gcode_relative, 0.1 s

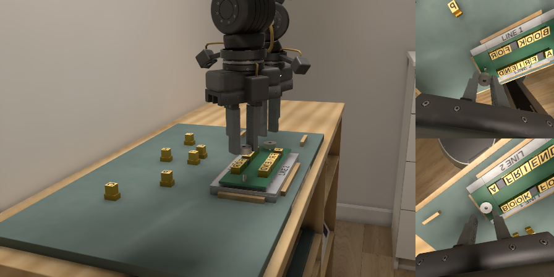R 419 -67 84, 0 0 -100, 28 96 0, 31. L 400 119 104, 0 0 -100, -57 -82 0, 23. Base. Camera 165 732 307, 42 -86 -28, -90 -43 -3

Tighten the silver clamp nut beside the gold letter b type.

T1 G91 G1 X-2.6 Y1.7 Z-1.4 A0.1 B0.2 C4.7 S30.5
T2 G91 G1 X0.1 Y-0.4 Z-0.1 A0.0 B0.0 C0.0 S0.2
